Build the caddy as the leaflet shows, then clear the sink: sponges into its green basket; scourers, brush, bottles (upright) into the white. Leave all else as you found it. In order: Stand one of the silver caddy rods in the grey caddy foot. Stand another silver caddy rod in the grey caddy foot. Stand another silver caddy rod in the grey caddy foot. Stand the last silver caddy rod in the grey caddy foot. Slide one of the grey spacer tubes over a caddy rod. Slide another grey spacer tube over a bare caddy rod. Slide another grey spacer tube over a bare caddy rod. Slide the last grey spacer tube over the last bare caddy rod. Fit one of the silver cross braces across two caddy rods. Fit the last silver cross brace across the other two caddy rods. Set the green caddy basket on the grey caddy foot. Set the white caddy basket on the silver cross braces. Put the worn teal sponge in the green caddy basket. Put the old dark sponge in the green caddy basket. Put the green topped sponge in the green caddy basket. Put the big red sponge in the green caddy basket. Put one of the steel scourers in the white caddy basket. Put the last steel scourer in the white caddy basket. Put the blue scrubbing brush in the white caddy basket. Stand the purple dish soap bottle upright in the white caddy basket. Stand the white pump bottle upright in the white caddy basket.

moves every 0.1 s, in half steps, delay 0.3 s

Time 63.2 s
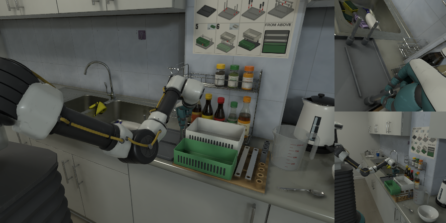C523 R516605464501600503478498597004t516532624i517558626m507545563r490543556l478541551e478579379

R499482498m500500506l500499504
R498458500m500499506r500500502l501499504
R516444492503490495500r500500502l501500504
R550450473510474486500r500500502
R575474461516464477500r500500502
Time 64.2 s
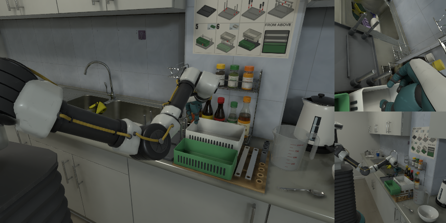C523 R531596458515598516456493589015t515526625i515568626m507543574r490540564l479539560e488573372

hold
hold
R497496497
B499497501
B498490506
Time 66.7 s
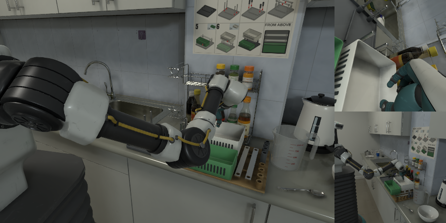C523 R551600459522593528439491578015t515526625i515568626m507543574r490540566l479539560e512572366

Rt500475501i502525501m498520539r499505532l502496516
Rt500468499i504532498m498544547r496535553l498514541
Rt500472497i504522498m498553534r498559547l493549545
Rt500484497i504514497m500540513r499557523l492561527
Rm500522501r500531504l495552501
Rm500512499r500515498l500521494
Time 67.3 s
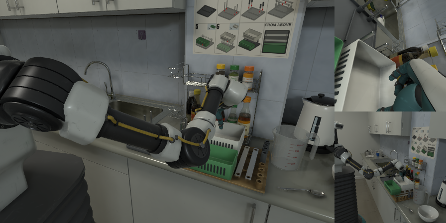C523 R551600459522593528439491578057t515504626i517592627m504560613r489545599l480536579e512572366

Rt500502501i500498501m500498500r500503499l500499500
R512494486500498498500t500511501i500488501m500488500r500491499
R530490470500494498500t500511501m500488500l500494503
R551486451503492497500t500513501i500490500m500489500r500489500l500486503
R570482432505492495500i500491499m500488500r500489500l500481502
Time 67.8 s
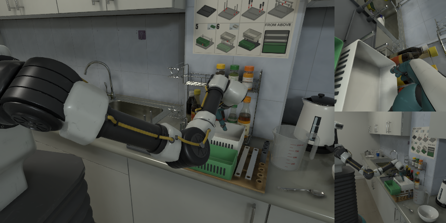C523 R551600459522593528438491578096t515488623i521604625m504603625r488603622l473599605e512572366

R581482421506492491500t500504499i500490500m500488500r500488500l500485501
R581484419509494490500t500502498i500490500m500488500r500489500l500489500
R579496418512498486500t500507499i500488500m500488500r500488500l500495500
R578508422513500480500t500510500i500489500m500493500r500489500l500496500
R577524426514500475500t500511500i500490500m500494500r500495500
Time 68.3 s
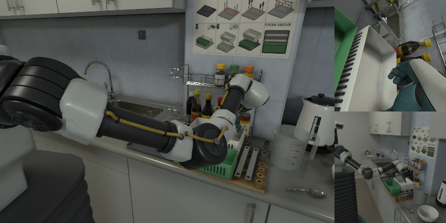C523 R567597445524591533433492574065t515504625i521585625m504582626r488584622l472577609e520565356

R573540435517500473500t500512500r500496500
R550544454511500478500t500512500m500497500
R524540477505500487500t500503499i500497499m500498499
R506526493501500494500t500501500i500499500m500499500
Rt500502500i500499500m500499500
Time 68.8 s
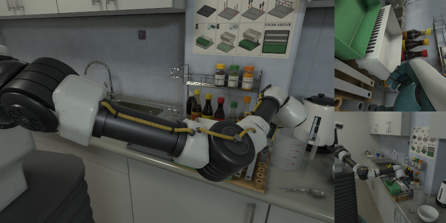C523 R589601426540580544431495572039t515517625i521570626m504570626r488571622l472571609e527557339

R494498499500500498500t500508499i500497500m500499500
Rt500503500i500501500m500501500
Ri500501500m500501500
hold
R496510499
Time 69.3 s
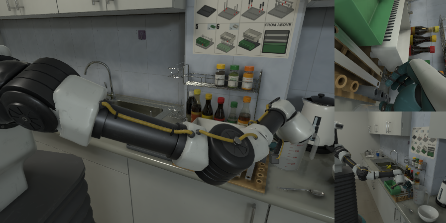C523 R593608424545577546431497572029t515524624i521568625m504568625r488569622l472571609e526559339

R496530501
R496540501
R496538501
R494524499
hold
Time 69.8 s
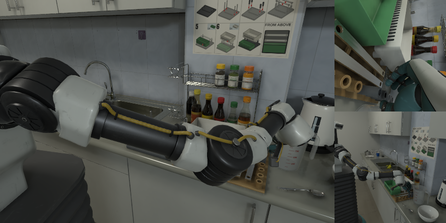C523 R593611423545576546431497572029t515525624i521568625m504569625r488569622l472571609e526560340

hold
hold
hold
hold
Rt500505500i500495500m500495500r500494500l500495500
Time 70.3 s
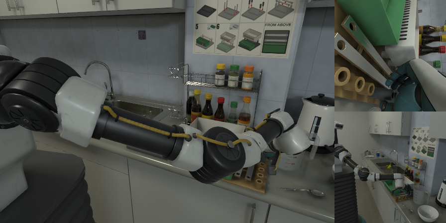C523 R593618424545576546431497572029t515525624i521568625m504569625r488569622l472571609e524563344

hold
Rt500505500i500494500m500495500r500494500l500495500
Rt500504500i500494500m500495500r500494500l501495500
Rt500504500i500494500m500495500r500494500l501495500
Rt500499500i500499500m500495500r500494500l500495500
Rt500501499i500498499m500499499r500494500l500494500
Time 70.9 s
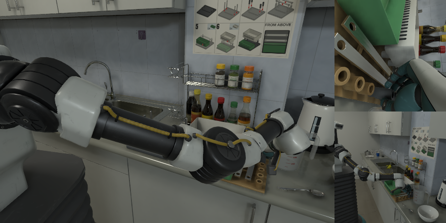C523 R593617424545576546431497572019t515530624i521563626m504564625r488563622l472566609e524563344

Rt500507498i500496498l500495500
Rt501512497i500494498m500499499l500496500
Rt501514496i500493498m500497499
R496490499
R496472499t501511497i499492498
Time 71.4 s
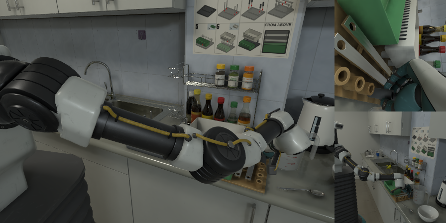C523 R593617424545576546431497572016t515530624i521560625m504561625r488554622l472558609e524562344

R494452499
R492440500500498502500
R483432504498496501500
R463418518496490501500
R441412531492482500500
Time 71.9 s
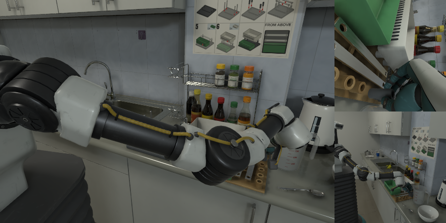C523 R593611424545577546431498572014t515532624i521560626m504561625r488554622l472556609e525561341

R422422541490476500500
R410434548488474499500
R404446555486476499500
R403456561488480497500
R402464567490484498500
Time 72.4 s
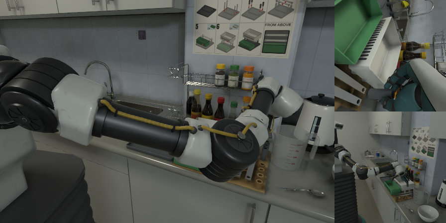C523 R579592431538580547421502561014t515532624i521560626m504561625r488554622l472556609e528556338

R401472569492490498500
R401478569496494501500
R401482571498496501500
R403486571501498502500
R401490571503500505500
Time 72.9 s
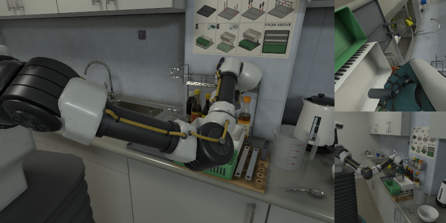C523 R554583449533584544413509548014t515532624i521560626m504561625r488554622l472556609e522564354

R402492567505500505500
R400494566507500506500
R400496564507502506500
R398498564509502506500
R397498562509500504500
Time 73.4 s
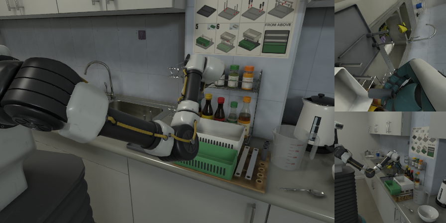C523 R528581468529584546412504547014t515532624i521560626m504561625r488554622l472556609e506573374

R395500559510500502500
R393500559510498500500
R392500556508496500500
R397498551509496496500m500495498
R407504544510494494500
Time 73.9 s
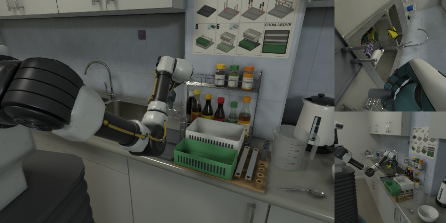C523 R500581486526581552412497548014t515532624i521560626m504561625r488554622l472556609e485579388

R440516527506496493500
R470520513503498497500
R489514502
hold
hold
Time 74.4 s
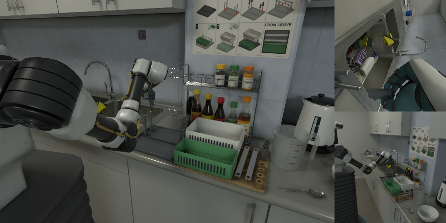C523 R479584497526577558410497544014t515532624i521560626m503561625r488554622l472556609e463580396

R496494499
R496496499498500501500
R498500500490500506500
R500504498485500511500
R500506498487500511500
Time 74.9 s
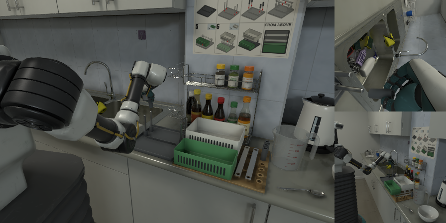C523 R478585498526577558410497544014t515532624i521560626m503561625r488554622l472556609e462581396

R500508500492500506500
R498508500495500503500
R496506499
R497506497
R497508497
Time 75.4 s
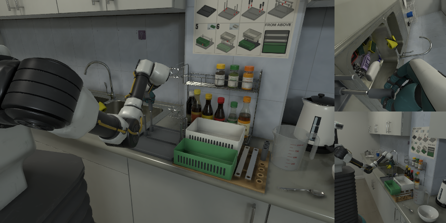C523 R478588498520584550411495544014t515532624i521560626m503561625r488554622l472556609e464578398

R499508498t500510497i500492497m501496498
R498510500
R498508500
hold
R497496497
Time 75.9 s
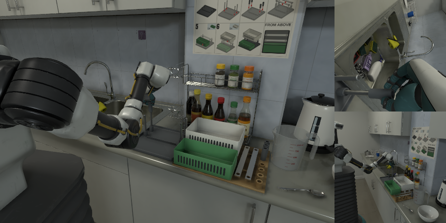C523 R478591497520584550411495544014t515532624i521560626m504561625r488554622l472556609e464578397

hold
hold
R499514498
R498534500
R499548498
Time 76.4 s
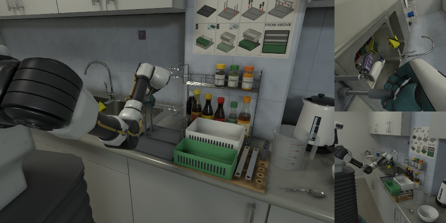C523 R478592497520584550411495545014t515531624i521559625m504561625r488554622l472556609e464579397

R499548498
R499552498
R498548500502500500500
R499538498
R499522498
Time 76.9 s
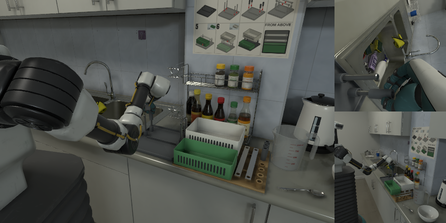C523 R478603497520584550411495544014t515531624i521559625m504561625r488554622l472556609e464582395

R499508498
hold
hold
hold
hold
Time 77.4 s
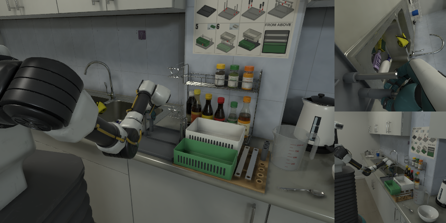C523 R479611497519584550411494544014t515531624i521559625m504561625r488554622l472556609e464584393

hold
R498496500
hold
R498496500
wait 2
Rt501505499i500496499m500498499
Rt500501500i500499500m500499500
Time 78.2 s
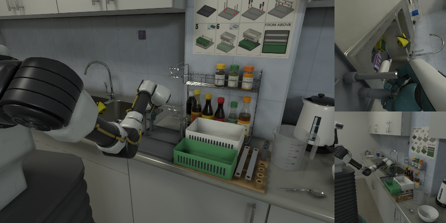C523 R479611498520584550411494544014t515531624i521559625m504561625r488554622l472556609e464584393

Rt500498500i500502500m500502500r500502500l500502500
Rt500496500i500504500m500505500r500505500l500505500
Rt500494500i500509500m500508500r500508499l500512500
Rr500513500l500510500
Rt500498500r500509500l500509500
Ri500501500m500501500r500507500l500505500
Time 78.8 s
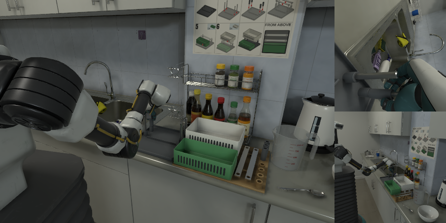C523 R479611498520584550411494544018t515529624i521562625m504563625r488556622l472558609e464584393

hold
hold
R498482500
R499456498
R503430497
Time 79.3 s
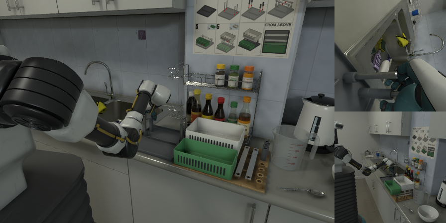C523 R479611498520584550411494544029t515525624i521569626m504569625r488569621l472571609e464584393

R513420491502502500500
R536426478504506501500
R573448460506510499500
R597470445506512499500
R607482439504510499500
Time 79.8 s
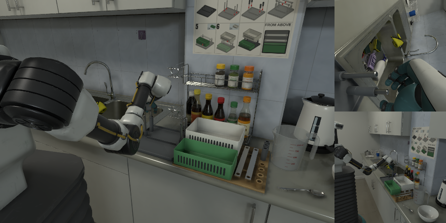C523 R480598497520584551411494545029t515525624i521569626m504569625r488569621l472571609e465582394

R605488439503508497500
R603492438501506494500
R601494438501506496500
R603496438499506496500
R605498439499506496500
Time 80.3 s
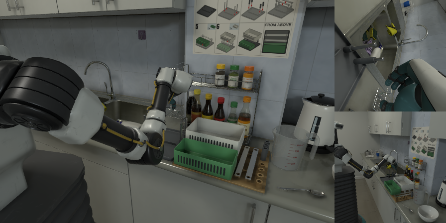C523 R506590483526581553415493553029t515525624i521569626m504569625r488569621l472571609e485584382

R605500441499506496500
R607500441501508496500
R607504441502510499500
R607506441505512497500
R608508444505514495500
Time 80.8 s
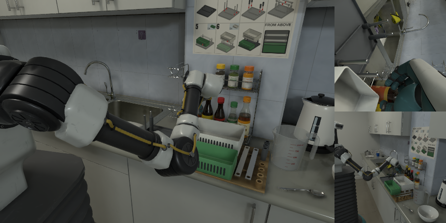C523 R535590467532580551418496557029t515525624i521569626m504569625r488569621l472571609e507578365

R604512445507516496500
R604514443510518494500
R603520440511520490500
R599524439509522488500
R594532436510524486500
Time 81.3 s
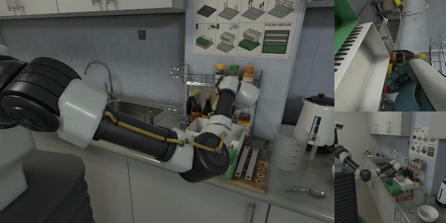C523 R565593452540577550425496566029t515525624i521569626m504569625r488569621l472571609e520568350

R587538437510524484500
R566542448506518485500
R534540469502510490500
R509532488501506496500
R501514496
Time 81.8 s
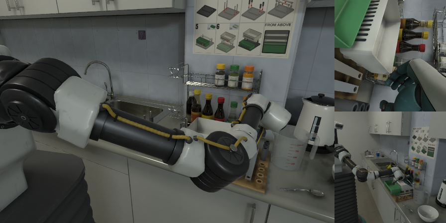C523 R592601436557567547440496580029t515525624i521569626m504569625r488569621l472571609e525563338

hold
hold
hold
hold
hold
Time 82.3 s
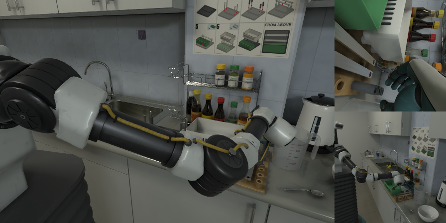C523 R598608432563564545444497583029t515525624i521569626m504569625r488569621l472571609e524564338

R494494501
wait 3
R494510499
R495524497
R494530499
R496528499
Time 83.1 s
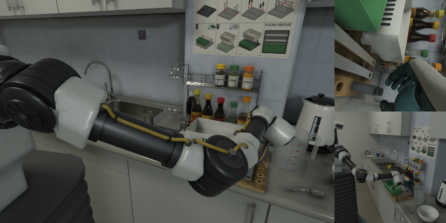C523 R597608432562564544444497583029t515525624i521569626m504569625r488569621l472571609e524564338

R496526499
R494520499
R494508499
hold
hold
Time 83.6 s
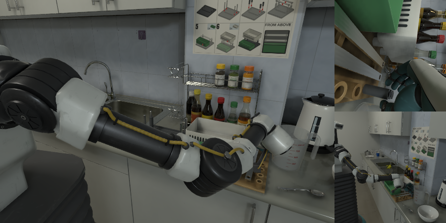C523 R597616432562564544444497583029t515525624i521569626m504569625r488569621l472571609e522568341

R496496499
hold
Rt500505500i500494500m500495500r500495500l500495500
hold
Rt500505500i500494500m500495500l501494500
Rt500504500i500494500m500495500r500495500l501494500
Rt500504500i500494500m500495500r500495500l500494500
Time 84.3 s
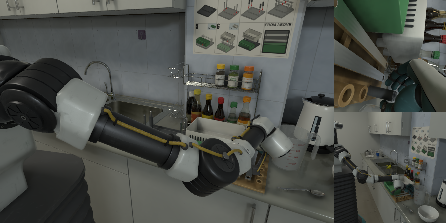C523 R597618432562564544444497583027t515526624i521568626m504568625r488568621l472570609e521568341

Rt500499500i500498499m500495500l500494500
Rt500503499i499497499m500500499r500494500l500495500
Rt501509497i499496498m500500499
Rt501514496i499494498m500500499
Ri500493498m500498500
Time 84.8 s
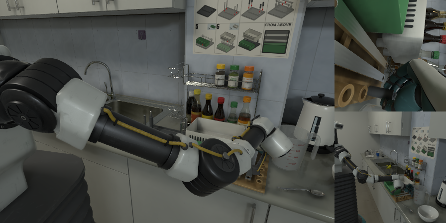C523 R597618432562564545444497583017t515529625i522560626m504561626r488560621l472560609e521568341

R496484499t501511497i500492498m500497499
R496464499
R496446499
R492436500498500500500
R477426509496498501500
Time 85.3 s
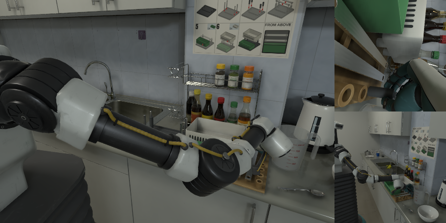C523 R597617432562564545444497583015t515532624i521561626m504562625r488556622l472557609e522568341

R457412527491496502500
R441416539487496501500
R435430546484500500500
R435444546482508498500
R442450544485514494500
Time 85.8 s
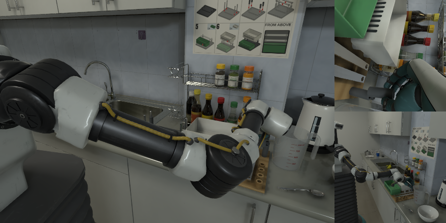C523 R593600434561566543443500582015t515532624i522561626m504562625r488556622l472557609e525562335

R445454540489520495500
R448460537493524494500
R446462538495528495500
R444466536497532495500
R438470535500536498500
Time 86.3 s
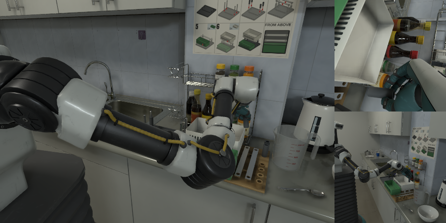C523 R577586446566570528450513586015t515532624i522561626m504562625r488556622l472557609e520570348

R434476534504536499500
R430482535506538499500
R428492534506538501500
R424500535506536501500
R421504539506534499500
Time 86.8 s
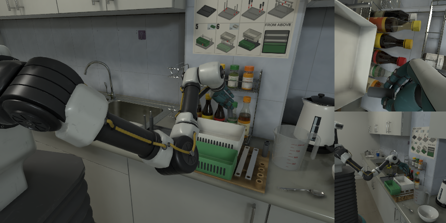C523 R562578455572569507478514596015t515532624i522561626m504562625r488556622l472557609e503580369

R414508541507532498500
R409512546508532494500
R405512551509528490500
R406514556510520486500
R423518547510514486500
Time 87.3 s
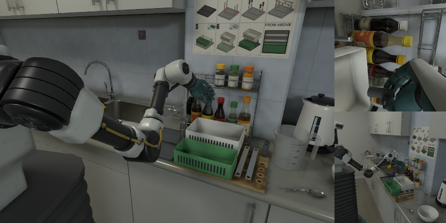C523 R542579464570570488510508599015t515532624i522561626m504562625r488556622l472557609e478584388

R452526530
R479524511501502494500
hold
R499500498
hold
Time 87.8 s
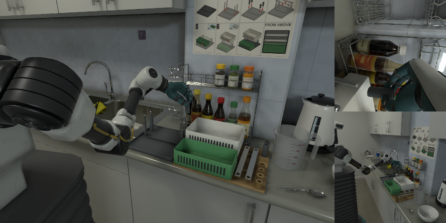C523 R521584477574565480527499596015t515532624i522561626m504562625r488556622l473557609e457583395

hold
R499498498505500503500
R499502496512500509500t502510498i499491497
R499504494516500512500
R499506494512500509500
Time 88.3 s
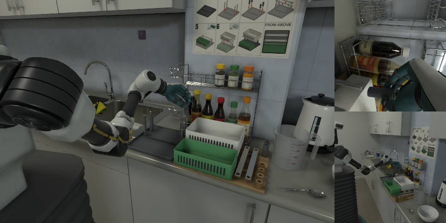C523 R521586477575564480527498596015t515532624i522561626m504562625r488556622l473557609e456583395

R499508496507500506500
R498508500503500503500
R498508500
R496508499
R497508497
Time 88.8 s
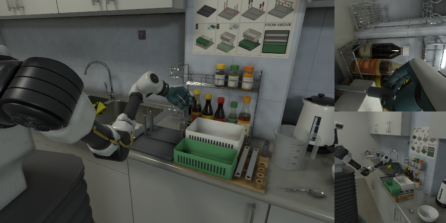C523 R521589477569571487528491596015t515531624i521561626m504561625r488556622l473557609e457586392

R497508497
R499508498
hold
hold
hold
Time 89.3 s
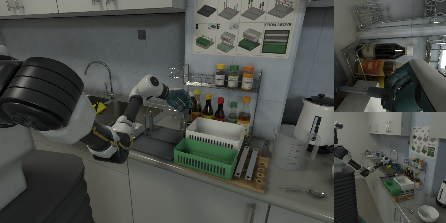C523 R521592477569571487528490596015t515531624i521561626m504561625r488556622l473557609e457587391

R496514499
R496534499
R499548498
R499550498
R499552498
